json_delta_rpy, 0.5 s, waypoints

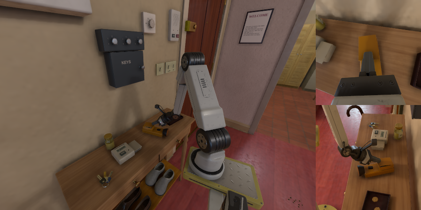R 471 -231 80, 81 4 -59, 5 -100 0, 0. Camera 148 397 586, 37 -81 -45, -91 -42 0

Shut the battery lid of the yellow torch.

{"arm": {"position": {"x": -6.3, "y": -0.7, "z": -24.5}}}
